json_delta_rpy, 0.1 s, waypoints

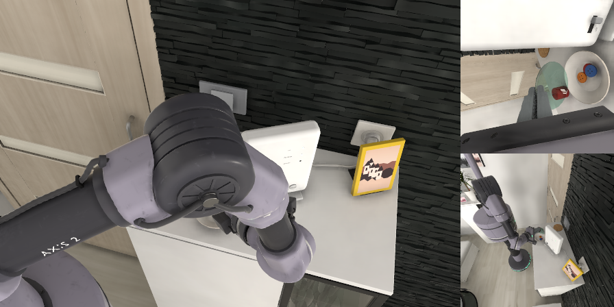R 411 -193 1261, 58 71 -39, -11 -40 -91, 4. Camera -47 -372 1988, 59 17 -79, 27 -96 0

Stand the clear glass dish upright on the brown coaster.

{"arm": {"position": {"x": 3.6, "y": 15.6, "z": 7.4}, "rotation": {"roll": -6.2, "pitch": 4.0, "yaw": 2.3}, "grip": 0.00}}
